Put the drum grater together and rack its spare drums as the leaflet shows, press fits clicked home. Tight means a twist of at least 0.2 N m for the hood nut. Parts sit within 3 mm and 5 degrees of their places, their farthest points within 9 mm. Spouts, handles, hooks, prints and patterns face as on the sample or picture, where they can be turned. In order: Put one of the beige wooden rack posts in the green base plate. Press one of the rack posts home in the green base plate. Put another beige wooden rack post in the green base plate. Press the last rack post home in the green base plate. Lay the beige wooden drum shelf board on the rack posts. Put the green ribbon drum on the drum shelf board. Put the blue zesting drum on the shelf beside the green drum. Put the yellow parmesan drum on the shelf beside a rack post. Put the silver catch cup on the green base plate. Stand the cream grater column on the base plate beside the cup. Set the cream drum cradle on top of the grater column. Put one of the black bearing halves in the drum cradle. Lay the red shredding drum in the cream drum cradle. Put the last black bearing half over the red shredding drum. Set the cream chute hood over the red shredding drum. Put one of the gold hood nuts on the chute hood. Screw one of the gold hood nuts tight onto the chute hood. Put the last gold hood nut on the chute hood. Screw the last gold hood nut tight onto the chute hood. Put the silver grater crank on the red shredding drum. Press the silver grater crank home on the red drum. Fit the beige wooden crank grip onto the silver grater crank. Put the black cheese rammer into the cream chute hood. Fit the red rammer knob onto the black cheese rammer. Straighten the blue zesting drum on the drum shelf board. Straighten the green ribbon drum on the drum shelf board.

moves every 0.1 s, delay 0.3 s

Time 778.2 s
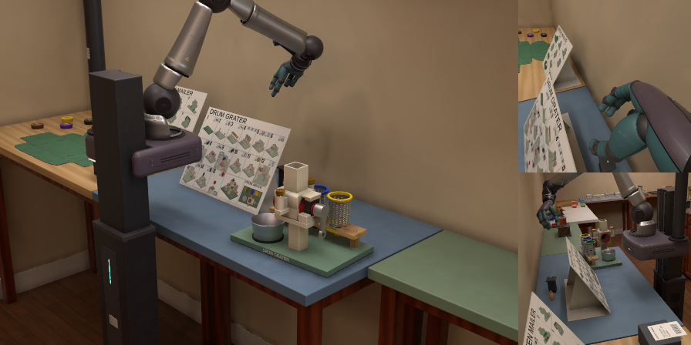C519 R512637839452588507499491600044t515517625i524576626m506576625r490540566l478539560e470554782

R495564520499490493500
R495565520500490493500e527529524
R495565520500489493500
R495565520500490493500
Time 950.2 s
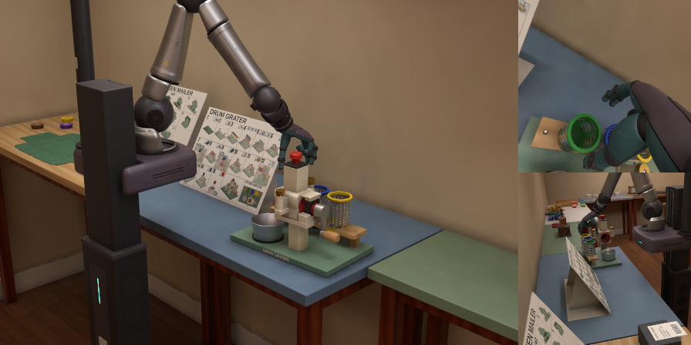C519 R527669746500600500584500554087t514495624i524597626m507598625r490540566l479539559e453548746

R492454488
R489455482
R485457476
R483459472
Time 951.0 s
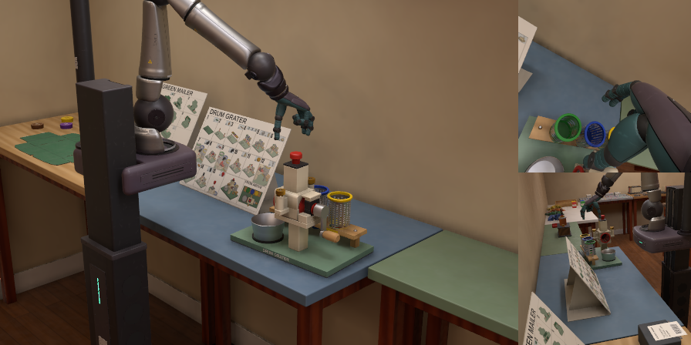C519 R522642738500600500584500554087t514495624i524597626m507598625r490540566l479539559e428543740

R495489491
hold
hold
hold
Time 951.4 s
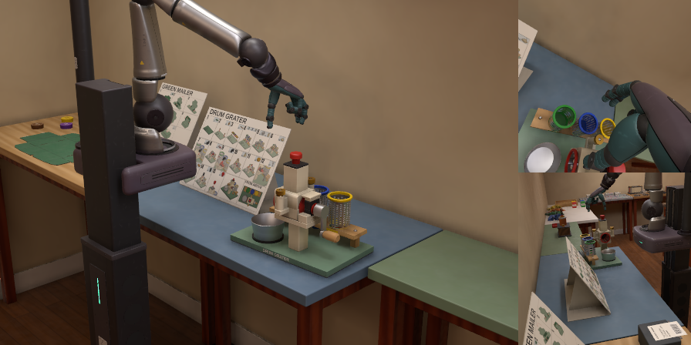C519 R518634731500600500584500554087t514495624i524597626m507598625r490540566l479539559e422543738

hold
hold
hold
R501501500
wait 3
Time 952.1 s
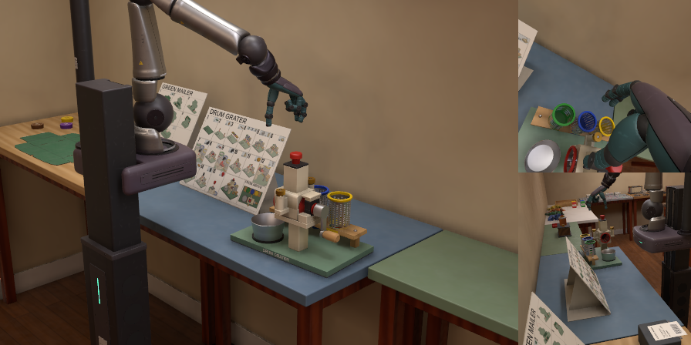C519 R518633730500600500584500554087t514495624i524597626m507598625r490540566l479539559e422543738

hold
R503502494501500501500t501513501i500490500m500488500
R509505487502498502500i500489500
R518511474504497503500t500512500i500490500m500488500
R527517463506494505500t500508500i500490500m500495500
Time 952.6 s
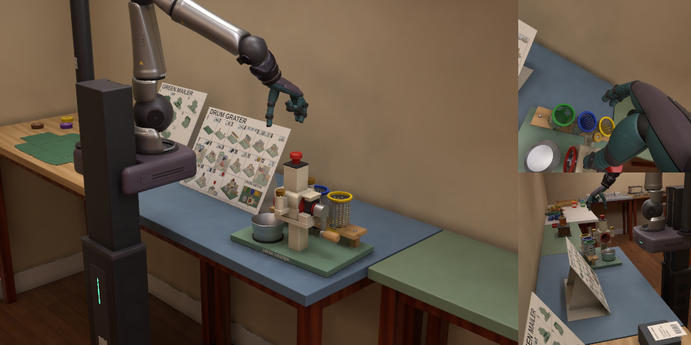C519 R518633730500600500584500554082t515498624i524595626m507595626r490540566l479539559e423543738

R534522452508493506500t500507500i500497500m500495500
R538525446509492507500t500502500i500496500m500495500
R540526443509492507500t500502500i500497500e600539480
R540527442509492507500t500500499i500499499m500499499e591547467
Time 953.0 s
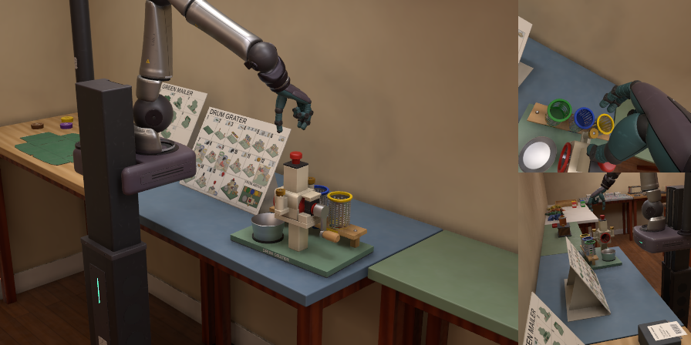C519 R525638720494600505581501558056t515512625i524582626m506583626r490540566l479539559e443545741

R539527441509492507500t500506499i500497499m500497499r500501499l500501499e581554457
R538528442509492507500t500501500m500498500r500501500l500501500
R536531445509492507500t500506500i500495500m500496500r500500499l500500499
R532534451508493506500t500498500i500501500m500501500r500500501l500500501
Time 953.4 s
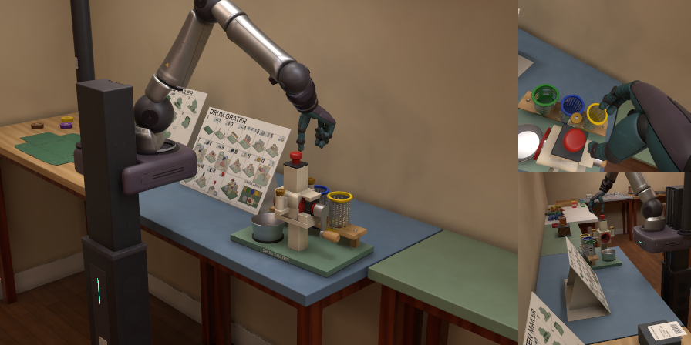C519 R538646702485598515576502566050t515514624i524580625m506580625r490540565l479539559e474559733

R525542462507494504500m500502500
R517549474505496503500l500500501
R509559486e521546477
R503564494e517539487
